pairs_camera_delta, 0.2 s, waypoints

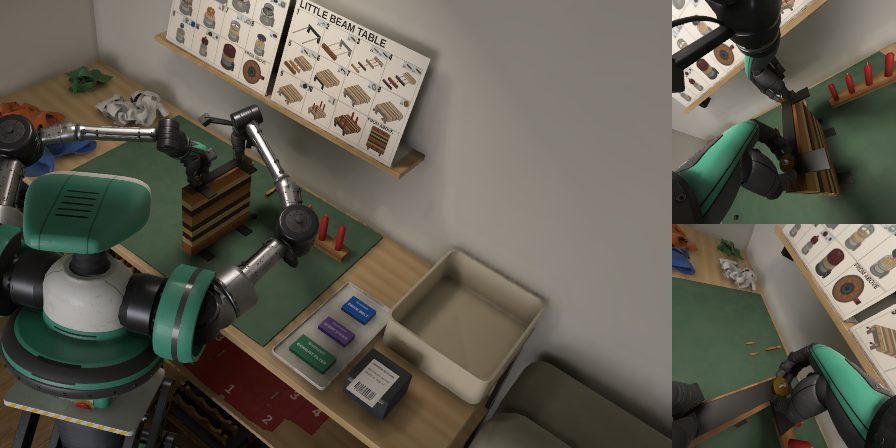R -266 -186 1860, -14 73 67, -7 -68 73, 21, tips 14 29 124, 24 66 125, 6 65 125, -10 40 63, -21 39 56. L -361 -117 1766, -14 73 67, -36 60 -72, 21, tips 16 -29 124, 23 -65 125, 7 -64 125, -10 -40 62, -21 -39 56. Base. Camera 2232, 14 -73 -67

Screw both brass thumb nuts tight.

R: position x=-1 y=-1 z=+1 rotation rx=-4.2 ry=+22.3 rz=+20.4 grip=-15 thumb thumb_x=+2 thumb_y=+11 thumb_z=-3 index index_x=-1 index_y=-6 index_z=-1 middle middle_x=+0 middle_y=-6 middle_z=-2 ring ring_x=+0 ring_y=+0 ring_z=-3 little little_x=+1 little_y=+1 little_z=-1 | L: position x=+1 y=-1 z=+1 rotation rx=-4.6 ry=+22.4 rz=+20.2 grip=-14 thumb thumb_x=-1 thumb_y=-12 thumb_z=-3 index index_x=-1 index_y=+7 index_z=-1 middle middle_x=+0 middle_y=+5 middle_z=-2 ring ring_x=+0 ring_y=+0 ring_z=-3 little little_x=+0 little_y=+0 little_z=-2 | base forward=+0 left=+0 turn_left=+0.0
